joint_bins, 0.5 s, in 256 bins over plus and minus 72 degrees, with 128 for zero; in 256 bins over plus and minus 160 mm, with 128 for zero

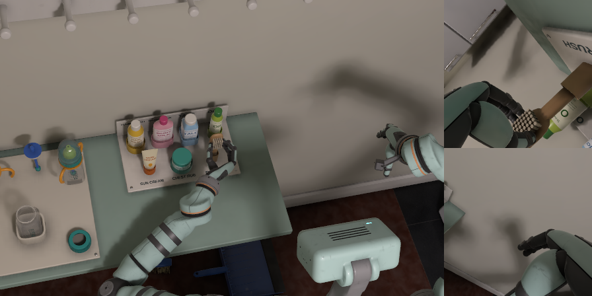R joints 143 73 -77 110 -118 115 -149, 464 -135 361, 0 0 -100, 100 0 0, 81, tips 13 -10 103, 18 89 104, 3 90 105. L joints 29 54 -17 124 11 -31 -28, 602 225 112, 98 22 -1, -22 98 -3, 19, tips 12 -23 104, 17 -54 106, 3 -55 105. Torso joints 138. Base. Camera -267 387 1682, 48 -10 -87, 0 -99 11

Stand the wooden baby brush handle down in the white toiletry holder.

128 128 128 128 128 128 128 255 128 128 128 128 128 128 128 128 128 126 126 128 127 125 130 127 15 128 128 128 128 129 128 128 128 128 128 128 128 128
